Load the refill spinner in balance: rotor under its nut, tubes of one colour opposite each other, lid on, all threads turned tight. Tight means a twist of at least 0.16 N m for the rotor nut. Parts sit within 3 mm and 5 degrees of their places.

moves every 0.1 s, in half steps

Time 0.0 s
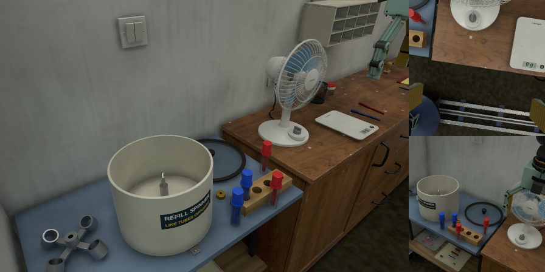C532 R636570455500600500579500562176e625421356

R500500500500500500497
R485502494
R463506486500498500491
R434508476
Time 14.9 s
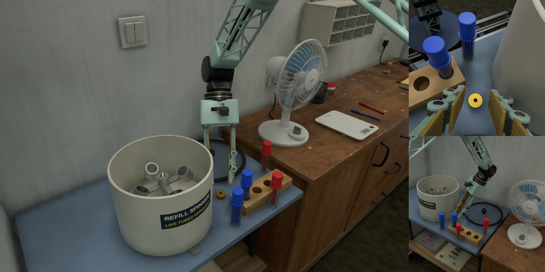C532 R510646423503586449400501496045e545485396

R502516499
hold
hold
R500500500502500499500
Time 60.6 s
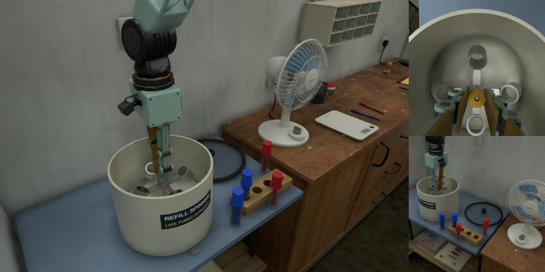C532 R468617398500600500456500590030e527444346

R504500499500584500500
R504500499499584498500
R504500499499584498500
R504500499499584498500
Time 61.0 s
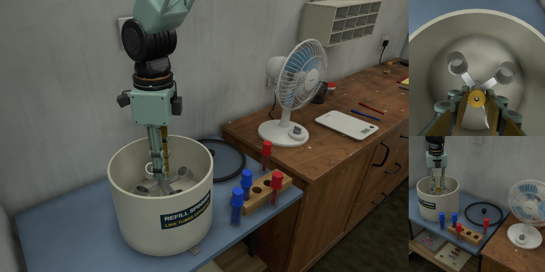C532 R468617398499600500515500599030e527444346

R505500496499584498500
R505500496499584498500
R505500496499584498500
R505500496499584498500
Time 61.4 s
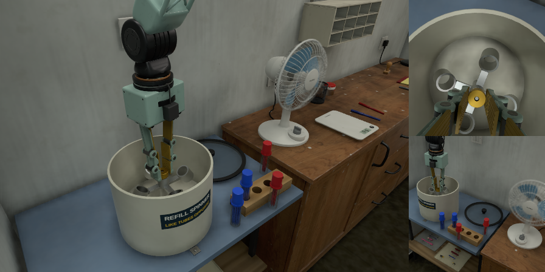C532 R468617398500600501569500572030e527444346

R505500496499584498500
R505500496499584498500
R505500496499584498500
R505500496497584500500
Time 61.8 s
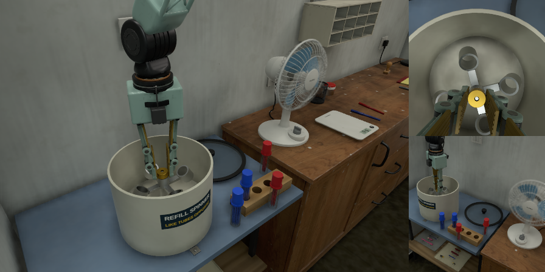C532 R469617398500600501598500519030e527444345

R503500497497584500500
R502500496498584501500
R502500496500584500500
R502500496500584500500
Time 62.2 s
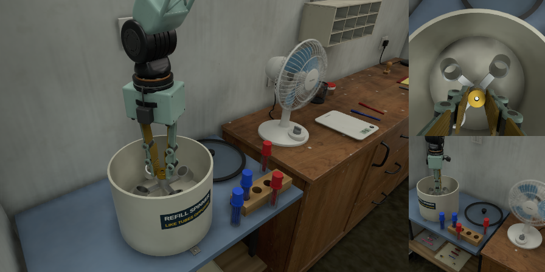C532 R469617398500600501591500459030e527444345

R502500496497584500500
R502500496498584501500
R502500496498584501500
R502500496498584501500
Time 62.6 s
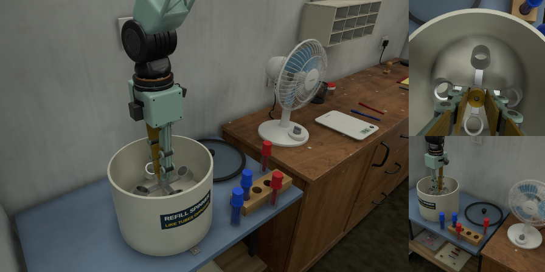C532 R469617398500600501558501418030e527444345

R500500497497584500500
R500500497499586498500
R500500497500586500500
R502500499501584502500
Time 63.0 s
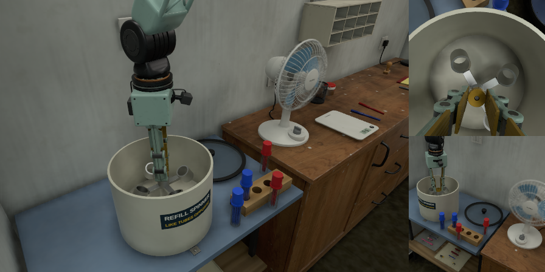C532 R469617398500600501501501400031e527444345

R503500497498582501500
R502500499497566500500
R502500499497534500500
hold
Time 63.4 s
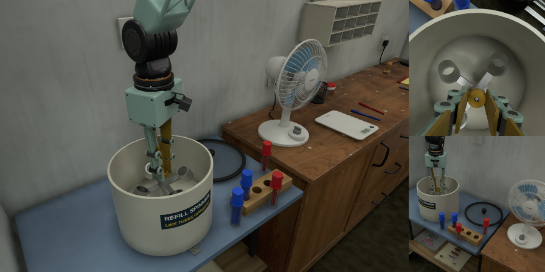C532 R469617398500600500459500409031e527444346

hold
R499500498500502500513
hold
hold
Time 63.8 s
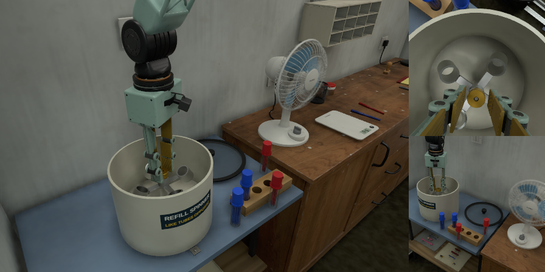C532 R469617398500600500459500409042e527444346

R501500502500502500500
hold
R500500500
hold
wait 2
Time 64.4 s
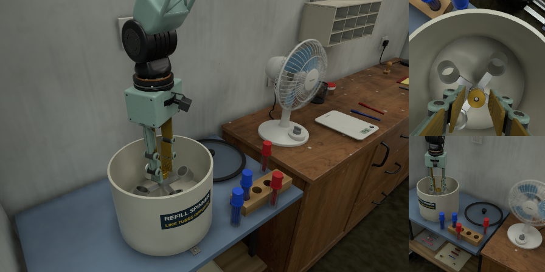C532 R469617398500600500458500409044e527444346

R500476500500500500503
R502450499500498500504
R507422499500492500500
R519416498500484500500
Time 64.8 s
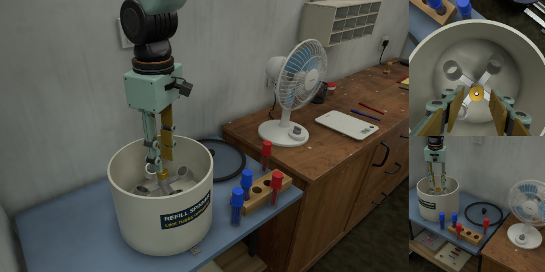C532 R470606398499600501461500408048e531439342

R559438493499470498500
R601466488499460498500
R624490488499456498500
R627496485499458498500
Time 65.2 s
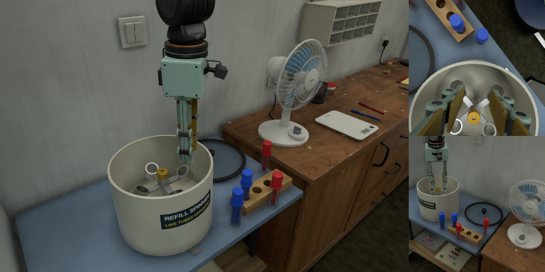C532 R490599395499600501489501401048e545428338

R624502485499458498500
R624514485499456496500
R617534485499452496500
R596556489499452496500
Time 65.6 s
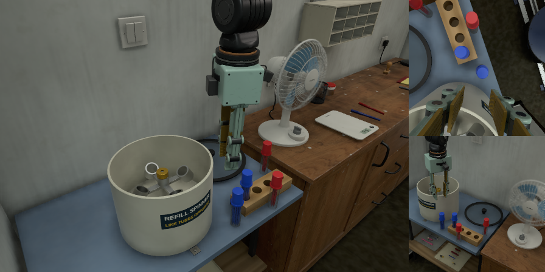C532 R515604392498600501522501403048e558422338

R559578493498460494500
R522584498498472494500
R502572499499484496500
R500546500500492497500
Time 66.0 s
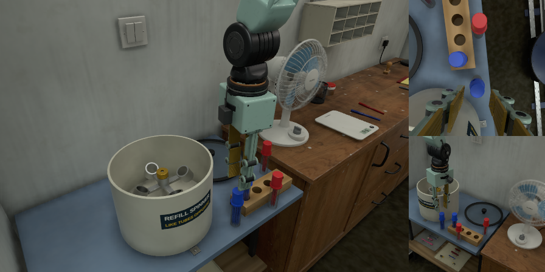C532 R520619392499600499540499408048e554429348

R502520499502498499500
R498508501
hold
hold
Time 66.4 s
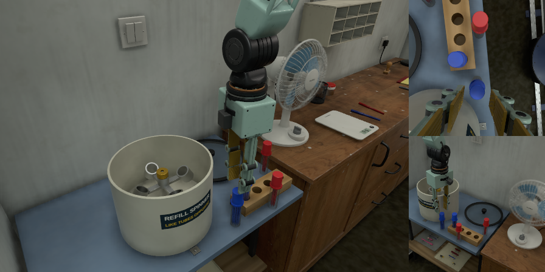C532 R520621392500600500540500408048e553431349

R500518500
R502534499
R503548500
R503546500
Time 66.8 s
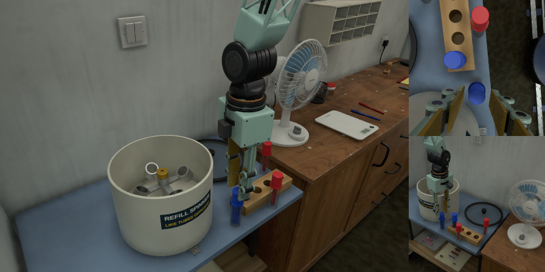C532 R521628392500600499540499408048e550435353

R500542500
R500532500
R502516499
hold
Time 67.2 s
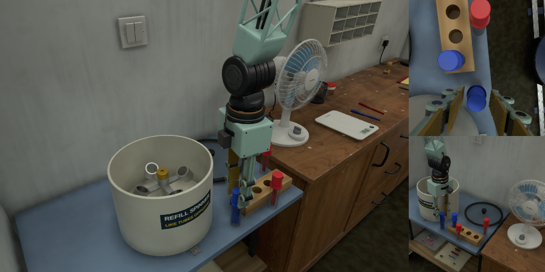C532 R520634392500600500540500408048e547439357

hold
R500500500500500500460
R500500500500500500460
R500500500500500500460
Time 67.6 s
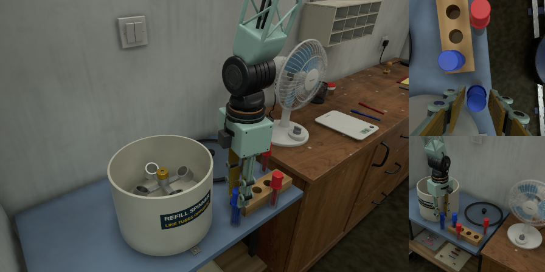C532 R520634392500600500540500408038e547439357

R500500500500500500460
R500500500500500500469
hold
hold
hold
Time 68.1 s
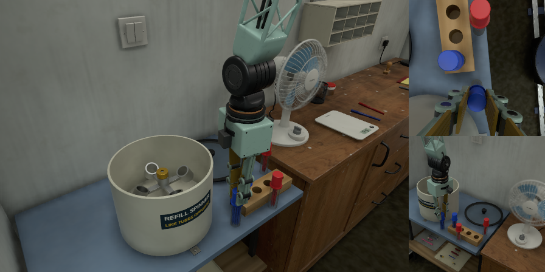C532 R521634392500600500540500408029e547439357

R500478500
R500450500502498499500
R500416500505496493500
R500396500507496489500
